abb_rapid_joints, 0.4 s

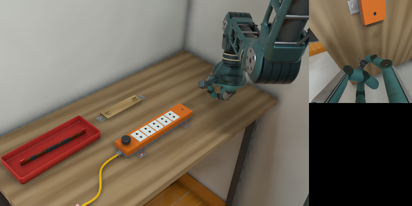R joints 39 5 82 2 -108 4, 341 -209 67, 25 -22 -94, 70 -64 33, 32, tips 0 30 106, 19 11 155, -19 11 155. Torso joints 800. Base. Camera -174 577 733, 57 -56 -61, -67 -74 5
MoveAbsJ [38.8,5.3,81.6,1.6,-107.6,3.7], vmax, fine, tool0;
g_MoveTo 32.1;
Set_thumb [0.0,29.6,105.5];
Set_index [18.9,10.9,154.9];
Set_middle [-18.7,10.8,154.9];
Set_torso [799.8];
Set_base [0.0,0.0,0.0];

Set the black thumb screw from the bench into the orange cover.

MoveAbsJ [34.8,-7.6,92.8,0.2,-86.4,-21.7], vmax, fine, tool0;
g_MoveTo 17.2;
Set_index [16.4,9.5,154.1];
Set_middle [-16.1,9.3,154.1];
Set_base [0.1,0.0,0.0];
